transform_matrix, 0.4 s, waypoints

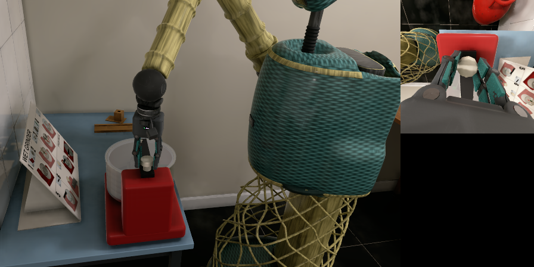R 573 255 287, 0 0 -100, 99 -13 0, 39. Base. Camera 563 1140 861, -14 -87 -47, -99 10 9
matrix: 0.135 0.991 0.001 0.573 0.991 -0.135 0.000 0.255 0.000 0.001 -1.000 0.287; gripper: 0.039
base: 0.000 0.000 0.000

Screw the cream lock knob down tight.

matrix: 0.131 0.991 0.003 0.573 0.991 -0.131 -0.002 0.255 -0.002 0.003 -1.000 0.287; gripper: 0.056
base: 0.000 0.000 -0.001
